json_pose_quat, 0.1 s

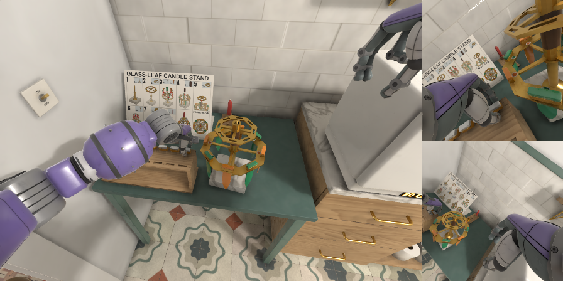R 460 -221 1243, 0 0 -100, 97 25 0, 41, tips 15 19 124, 23 75 125, 7 75 126, -10 40 66. L 568 170 889, 0 0 -100, -100 0 0, 22, tips 15 -28 125, 24 -65 125, 6 -65 125, -10 -41 66. Base. Camera 123 12 1400, 70 10 -71, 14 -99 0
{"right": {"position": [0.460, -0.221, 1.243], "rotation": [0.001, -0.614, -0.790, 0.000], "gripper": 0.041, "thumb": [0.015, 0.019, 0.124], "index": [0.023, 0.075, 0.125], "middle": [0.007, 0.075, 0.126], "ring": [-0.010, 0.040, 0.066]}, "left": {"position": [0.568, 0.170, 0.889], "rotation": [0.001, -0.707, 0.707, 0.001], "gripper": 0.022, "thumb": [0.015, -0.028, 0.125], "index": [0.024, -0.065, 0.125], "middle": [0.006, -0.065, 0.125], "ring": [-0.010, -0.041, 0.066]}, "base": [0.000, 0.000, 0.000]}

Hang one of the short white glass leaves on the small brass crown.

{"right": {"thumb": [0.015, 0.018, 0.124], "middle": [0.007, 0.074, 0.126]}, "left": {"position": [0.569, 0.169, 0.888], "rotation": [-0.002, -0.710, 0.704, 0.003], "gripper": 0.013, "thumb": [0.015, -0.033, 0.125], "index": [0.024, -0.061, 0.125], "middle": [0.006, -0.060, 0.125]}}
